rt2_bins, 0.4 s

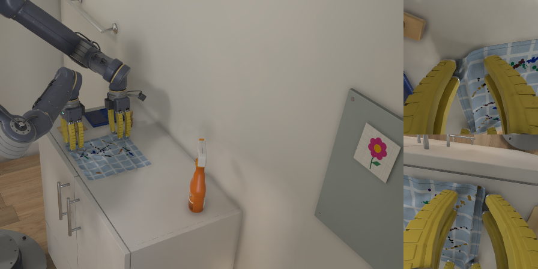R 447 23 821, 10 -10 -99, -69 71 -14, 39. L 577 151 821, 10 -10 -99, 69 -71 14, 39. Camera 1129 -1434 1907, -13 83 -54, 97 21 9

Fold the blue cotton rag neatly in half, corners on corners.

0 128 128 130 128 128 128 167 128 128 130 128 128 128 167
